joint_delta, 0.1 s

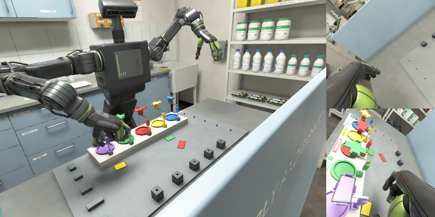R joints 91 71 -97 92 121 -61 -57, 468 -321 97, 0 1 -100, 36 93 1, 33, tips 16 14 110, 15 80 110, 6 43 74, -10 40 66, -22 39 59. L joints -7 129 28 123 103 -57 53, 415 257 300, 0 0 -100, -100 0 0, 96, tips 15 12 123, 21 -106 124, 4 -106 125, -13 -107 122, -28 -104 102. Torso joints 440. Base. Camera 961 -511 423, -70 59 -39, 66 75 -6

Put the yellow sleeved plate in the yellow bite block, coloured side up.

R450449507426530474377499t499500500i500500500m500500499r500500499l500500500 L502499500501500499500500
